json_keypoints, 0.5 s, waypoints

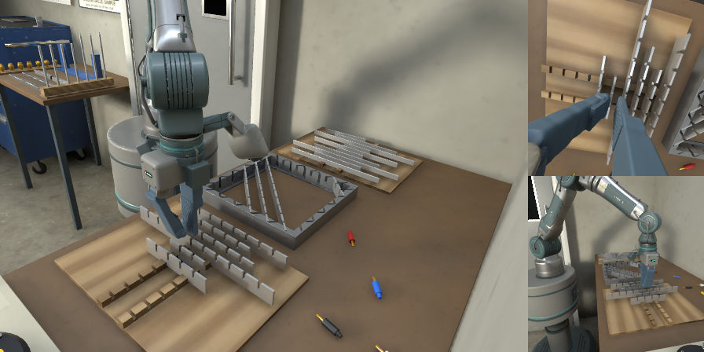R 537 -293 904, 0 1 -100, -1 100 1, 11. Base. Camera 954 -575 1273, -59 66 -47, 72 69 6
{"arm": {"points": [537.7, -295.0, 1023.9, 537.5, -308.7, 903.7, 537.2, -277.7, 904.1]}, "base": [0.0, 0.0, 0.000]}

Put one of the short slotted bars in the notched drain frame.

{"arm": {"points": [545.2, -323.6, 1002.8, 546.4, -338.2, 882.7, 543.8, -307.4, 883.0]}, "base": [0.1, -0.1, 0.000]}
